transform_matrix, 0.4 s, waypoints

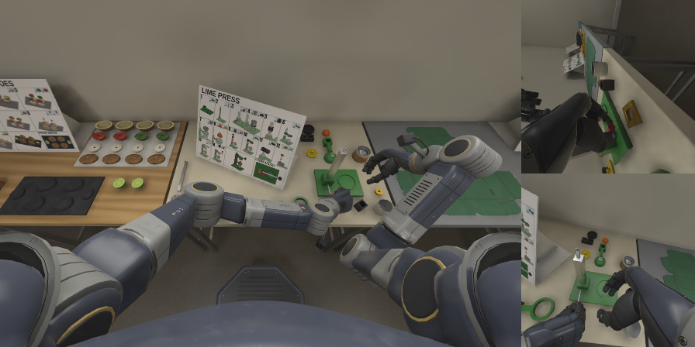R 418 -343 186, -12 40 -91, 94 -24 -23, 32, tips 15 23 124, 23 70 125, 6 71 125, -10 41 65, -21 39 59. L 407 -268 43, 70 0 -71, 1 100 0, 3, tips 15 -33 124, 16 -58 125, 6 -45 62, -10 -43 56, -22 -42 51. Base. Head 0 58. Camera 102 -2 701, 53 0 -85, 0 -100 0
right matrix: 0.305 0.945 -0.120 0.418 0.886 -0.235 0.400 -0.343 0.349 -0.228 -0.909 0.186; gripper: 0.032; thumb: 0.015 0.023 0.124; index: 0.023 0.070 0.125; middle: 0.006 0.071 0.125; ring: -0.010 0.041 0.065; little: -0.021 0.039 0.059
left matrix: -0.710 0.006 0.704 0.407 0.005 1.000 -0.003 -0.268 -0.704 0.002 -0.710 0.043; gripper: 0.003; thumb: 0.015 -0.033 0.124; index: 0.016 -0.058 0.125; middle: 0.006 -0.045 0.062; ring: -0.010 -0.043 0.056; little: -0.022 -0.042 0.051
base: 0.000 0.000 0.000
head: 0.001 1.011

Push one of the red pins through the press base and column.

right matrix: 0.305 0.945 -0.120 0.418 0.886 -0.236 0.399 -0.343 0.348 -0.228 -0.909 0.186; gripper: 0.033
left matrix: -0.705 0.047 0.708 0.408 0.035 0.999 -0.031 -0.269 -0.708 0.003 -0.706 0.042; gripper: 0.000; thumb: 0.017 -0.054 0.116; index: 0.019 -0.038 0.117; middle: 0.006 -0.045 0.063; ring: -0.010 -0.043 0.055
